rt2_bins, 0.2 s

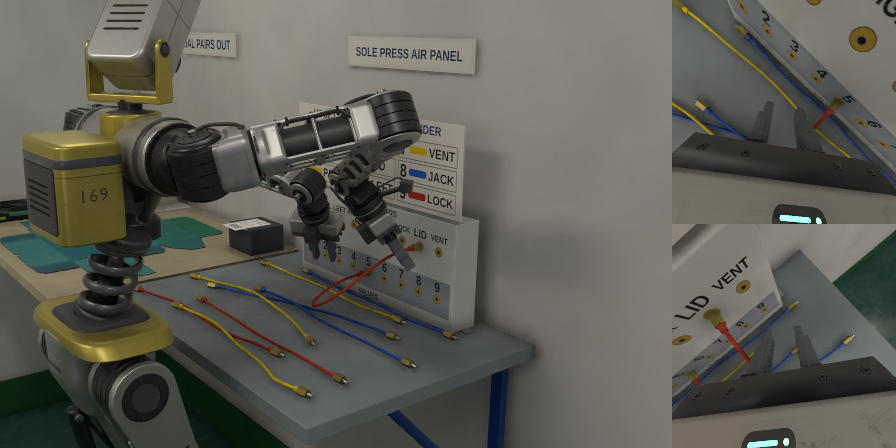R 514 -195 162, 47 -30 -83, -51 -86 2, 30. L 529 84 107, 43 27 -86, 49 -87 -3, 30. Base. Camera -528 -1244 617, 61 75 -25, 77 -63 1

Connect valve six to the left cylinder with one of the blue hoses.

0 114 115 110 127 129 105 186 119 140 124 130 130 156 207 128 128 128
